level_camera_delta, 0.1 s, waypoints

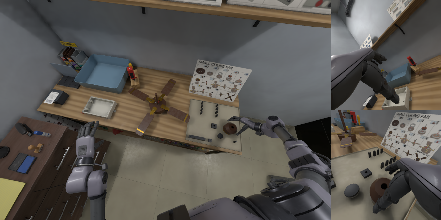R 531 834 228, -45 88 -14, -31 0 95, 96, tips 15 -12 123, 26 105 125, 5 105 126, -16 106 122, -40 102 103. L -355 587 128, -10 71 70, 10 71 -70, 96, tips 15 12 123, 26 -105 124, 5 -106 125, -16 -106 122, -40 -102 103. Base. Head -18 66. Camera 915, 0 91 41, 100 0 0

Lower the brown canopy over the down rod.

R500526500500500500499t500500500i500500500m500500500r500500500l500500500 L500499500499500500500t500500500i500500500m500500500 B500500500 E501500
